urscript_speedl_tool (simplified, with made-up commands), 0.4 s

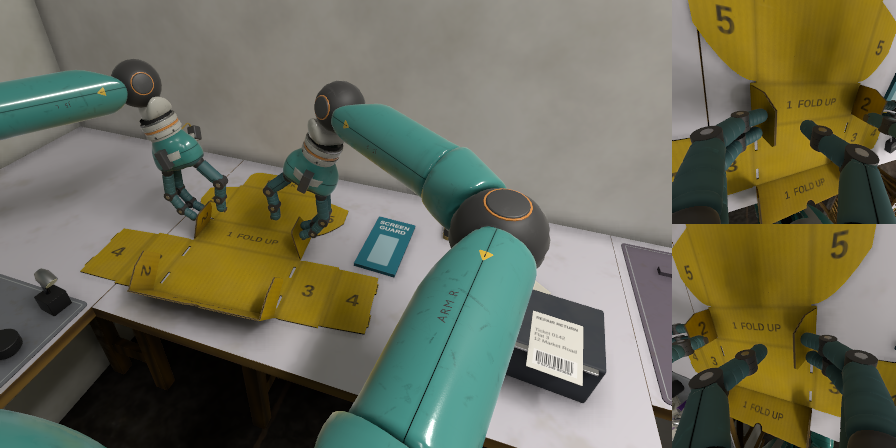R -69 469 603, -34 93 8, 90 35 -24, 40, tips 0 -27 145, 12 26 147, -12 32 147. L -224 472 642, 34 93 -9, 91 -36 -23, 39, tips 0 27 145, 12 -26 147, -12 -32 147. Base. Camera 537, 1 62 78, 100 -2 0

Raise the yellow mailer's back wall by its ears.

right: speedl(in_tool([-0.007, 0.056, -0.004, -0.67, -0.33, 0.06]), a=5)
right: rq_move(180)
right: set_thumb([0.000, 0.000, 0.000])
right: set_index([0.000, 0.000, 0.000])
right: set_middle([0.000, -0.003, 0.000])
left: speedl(in_tool([-0.003, -0.070, 0.038, 0.66, -0.34, -0.06]), a=5)
left: rq_move(181)
left: set_thumb([0.000, 0.000, 0.000])
left: set_index([0.000, 0.000, 0.000])
left: set_middle([0.000, 0.003, 0.000])
set_base([0.000, 0.000, 0.000])
